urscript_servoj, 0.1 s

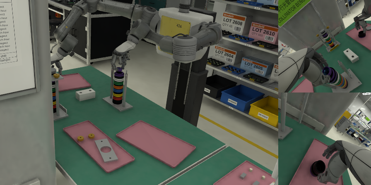R joints 86 70 -109 84 -116 41 -104, 695 -416 73, 0 0 -100, 92 -39 0, 59, tips 12 13 134, 25 88 135, 7 89 135, -11 44 71. L joints 85 35 -78 134 51 -98 110, 512 -38 220, 0 0 -100, -100 8 0, 27, tips 15 -30 134, 26 -73 135, 7 -73 135, -11 -47 60. Torso joints 713. Base. Camera 1483 1000 755, -67 -61 -43, -70 71 9
servoj([1.4996, 1.2155, -1.8983, 1.4654, -2.0316, 0.7108, -1.8112]) # right
rq_move(109) # right
set_thumb([0.012, 0.013, 0.134]) # right
set_index([0.025, 0.088, 0.135]) # right
set_middle([0.007, 0.089, 0.135]) # right
set_ring([-0.011, 0.044, 0.071]) # right
servoj([1.4827, 0.6088, -1.3697, 2.3300, 0.8926, -1.7169, 1.9135]) # left
rq_move(188) # left
set_thumb([0.015, -0.030, 0.134]) # left
set_index([0.026, -0.073, 0.135]) # left
set_middle([0.007, -0.073, 0.135]) # left
set_ring([-0.011, -0.047, 0.060]) # left
set_torso([0.713])
set_base([0.000, 0.000, 0.0000])

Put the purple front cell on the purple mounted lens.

rq_move(108) # right
set_index([0.025, 0.089, 0.135]) # right
rq_move(224) # left
set_thumb([0.015, -0.043, 0.131]) # left
set_index([0.025, -0.066, 0.133]) # left
set_middle([0.007, -0.066, 0.133]) # left
set_base([0.000, 0.000, 0.0005])
